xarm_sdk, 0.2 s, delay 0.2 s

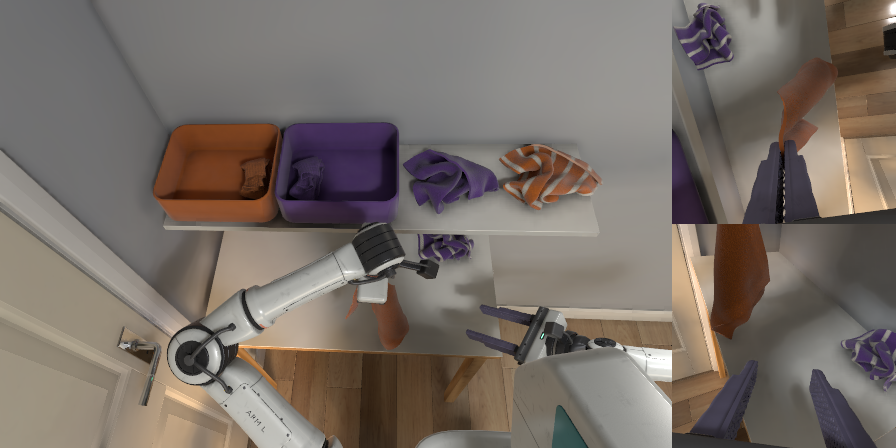R 410 -15 907, 43 71 -55, 86 -52 0, 58. L 430 230 1098, 26 8 -96, -97 4 -26, 3. Base. Camera 61 202 1923, 51 11 -86, 6 -99 -8
right.set_servo_cartesian([409.5, -14.5, 907.4, -179.6, -56.4, 58.4])
right.set_gripper_position(385)
left.set_servo_cartesian([429.7, 230.3, 1097.8, -165.0, 5.1, -91.1])
left.set_gripper_position(21)
base.move(0.0, 0.0, 0.0)

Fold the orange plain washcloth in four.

right.set_servo_cartesian([407.7, -1.8, 912.1, -179.1, -58.7, 60.4])
left.set_servo_cartesian([434.9, 228.9, 1104.7, -165.9, 7.8, -104.6])
left.set_gripper_position(32)
base.move(0.1, 0.0, 0.0)
